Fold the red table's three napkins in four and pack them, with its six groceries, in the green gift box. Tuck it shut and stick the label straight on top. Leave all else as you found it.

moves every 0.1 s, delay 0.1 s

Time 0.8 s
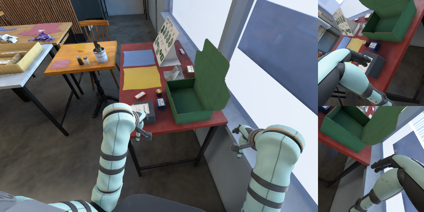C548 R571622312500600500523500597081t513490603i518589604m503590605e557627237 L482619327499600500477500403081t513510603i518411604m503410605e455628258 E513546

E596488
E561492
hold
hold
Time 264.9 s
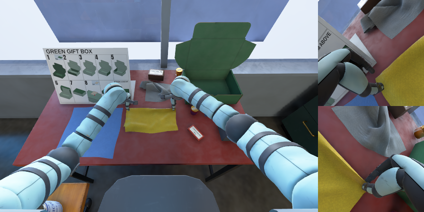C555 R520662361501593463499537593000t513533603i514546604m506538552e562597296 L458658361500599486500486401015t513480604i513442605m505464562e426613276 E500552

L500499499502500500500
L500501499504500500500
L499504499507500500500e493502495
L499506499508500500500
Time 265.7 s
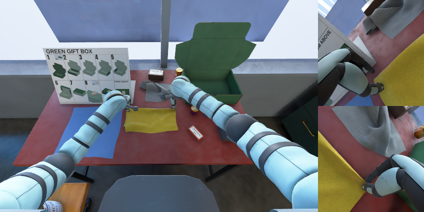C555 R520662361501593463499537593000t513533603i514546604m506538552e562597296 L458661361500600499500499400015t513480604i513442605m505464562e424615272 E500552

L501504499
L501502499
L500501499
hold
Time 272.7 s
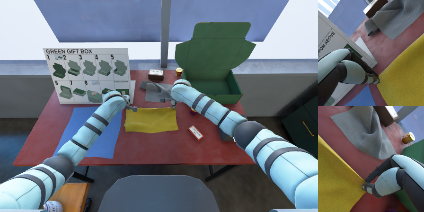C554 R520658360500598478500522598000t513533603i514546604m506538552e570601292 L458659360501600500500500400000t511465606i514457605m505462553e423616271 E500552

L500496498t501497498i501503499m500500506
R500498499501500500500 L500497499t501496498
Lt501495498i500503499
Li500501499
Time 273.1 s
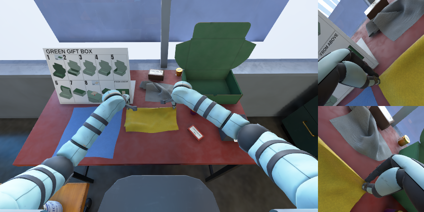C554 R520657360500599483500517599000t513533603i514546604m506538552e572602290 L458657359501600500500500400000t512467605i515458605m505463560e423616270 E500552

Lt501496499
hold
Li500499500
Lt501497499
Lm500500501
hold
hold
Lt500496499i500499500
hold
hold
hold
hold
hold
Lt501497499
hold
hold
hold
Lt501496499
hold
hold
hold
hold
hold
hold
Lm500500499
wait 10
Lt500496498
hold
Lt501495498i501501499m500500499
Lt501495498i501501499m500500498
L501499500t501497499i501500500
L501500501t500504500i499493501m500501500
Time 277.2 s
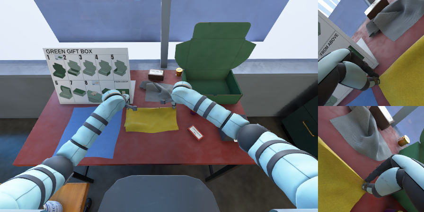C554 R520657360500599483500517599000t513533603i514546604m506538552e572602290 L458657359501600500500500400000t512467604i516459605m505463560e423616270 E500552

L501502502500500501500t500512500i498484501m500500502
L500503502t500515500i498481501m500500503
L500504502t500512500i498484500
L501505501t501506500i499492499
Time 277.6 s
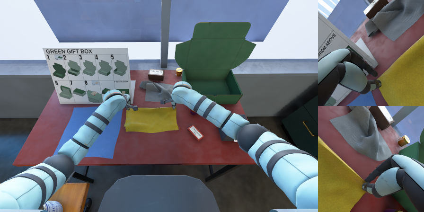C554 R520657360500599483500517599000t513533603i514546604m506538552e572602290 L458658361500600500500500400007t512475604i514448607m505463561e423616272 E500552

L500505500i499498499
L500504499t501499500
L500502499i499501500
hold
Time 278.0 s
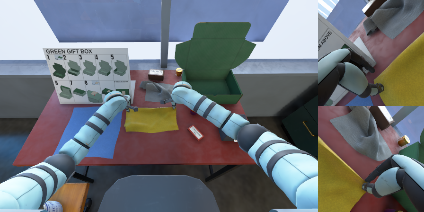C555 R520657360500599483500517599000t513533603i514546604m506538552e572602290 L458661361500600500500500400017t512481604i513441605m505463562e424616272 E500552

L500499499
hold
hold
L501501499t500499500
L501504498500499500500
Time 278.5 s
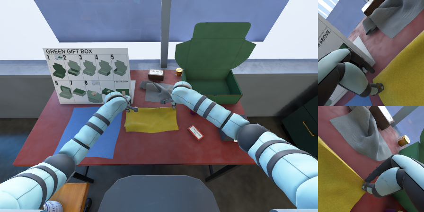C554 R520657360500599483500517599000t513533603i514546604m506538552e572602290 L458662361500600500500500400015t513480604i513441606m505463562e424616272 E500552

L500506498
L500505498
L500502499
L501500499501500500500i500501500
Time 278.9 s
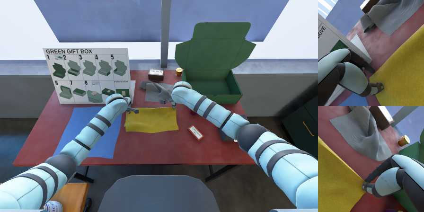C554 R520657360500599483500517599000t513533603i514546604m506538552e572602290 L458665361500600500501500400014t513479604i513441606m505463562e424616271 E500552

hold
Li500501500
Lt501501501i500502500
Lt501496501i500507500
Lt501496500
Lt501495500i501507500
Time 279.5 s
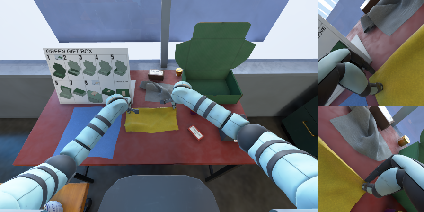C554 R520657360500599483500517599000t513533603i514546604m506538552e571602290 L459665361500600500501500400014t512479604i513442606m505463562e425616271 E500552

Lt501494500i501507500
Li501507500
Lt500494500i500508500
Lt500493499i501509498
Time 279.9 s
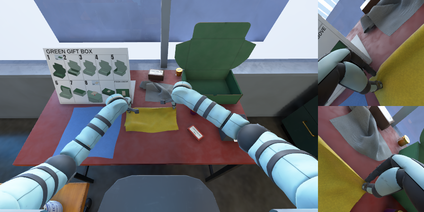C554 R520657360500599483500517599000t513533603i514546604m506538552e571602291 L459664361500600500501500400006t512475605i513450607m505463562e424616272 E500552

Lt500492499i501509498
Lt501496499i501505499
Lt501492498i501506498m500500499
Lt501488496i502510496m500500497
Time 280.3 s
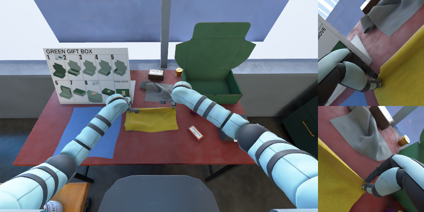C554 R520657360500599483500517599000t513533603i514546604m506538552e571602291 L459664361500600500501500400000t512473605i514457605m505463562e424616272 E500552

hold
Lm500500497
Lm500500497
hold
Lm500500497
hold
Lm500500498
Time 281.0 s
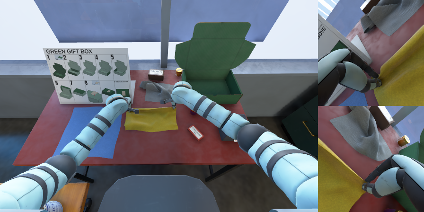C554 R520657360500599483500517599000t513533603i514546604m506538552e571602291 L459664361500600501501501400000t513471605i515458605m505463556e424616272 E500552

Lm500500498
L499498499m500500498
L499496498
L500493496m500499498
L500488495
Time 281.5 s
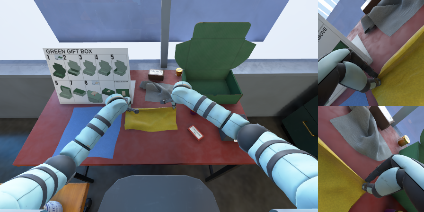C555 R520657360500599483500517599000t513533603i514546604m506538552e571602290 L458664360500600500501500400000t513470604i515458605m505463554e424616271 E500552

L500486494
L500486494
L500487495
L500490496
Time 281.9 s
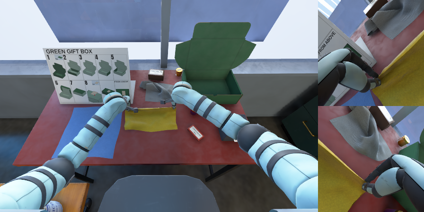C554 R520657360500599483500517599000t513533603i514546604m506538552e572602290 L458658358500600501501501400000t513470604i515458605m505462552e423617269 E500552

L500494498
hold
hold
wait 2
R501499500499500500500 L500500500498500500500
